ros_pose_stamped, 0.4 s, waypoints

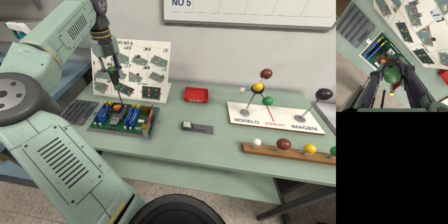R 728 317 204, 0 0 -100, 72 -70 0, 32. Base. Head 9 46. Camera 236 12 529, 69 10 -72, 15 -99 0
pose: {position: {x: 0.7277, y: 0.3175, z: 0.2039}, orientation: {x: 0.921, y: 0.390, z: 0.001, w: 0.000}}
gripper: {position: 0.0316}
base: {forward: 0.0000, left: 0.0000, turn_left: 0.000}
head: {pan: 0.151, tilt: 0.800}

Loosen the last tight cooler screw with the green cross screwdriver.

pose: {position: {x: 0.7261, y: 0.3185, z: 0.2043}, orientation: {x: 0.996, y: -0.087, z: 0.001, w: 0.001}}
gripper: {position: 0.0231}
base: {forward: 0.0000, left: 0.0002, turn_left: 0.000}
